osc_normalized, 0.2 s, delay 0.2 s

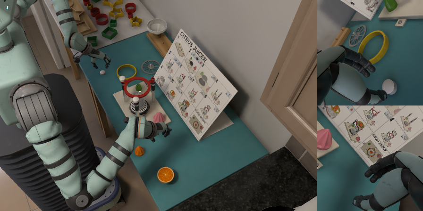R 389 -320 930, 0 1 -100, 99 10 0, 37, tips 13 14 105, 18 64 105, 4 64 105. L 352 219 852, 0 0 -100, -94 34 0, 36, tips 12 -15 104, 17 -64 105, 3 -64 105. Base. Camera 93 -875 1999, 28 52 -81, 88 -48 -1

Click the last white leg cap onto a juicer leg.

[0.000, 0.000, 0.000, 0.000, 0.000, 0.000, 0.08, 0.000, 0.000, 0.000, 0.000, 0.000, 0.000, 0.000, 0.000, 0.000, -0.003, -0.003, -0.088, 0.000, 0.000, 0.000, 0.10, 0.000, 0.000, 0.000, 0.000, 0.000, 0.000, 0.000, 0.000, 0.000, 0.000, 0.000, 0.000]
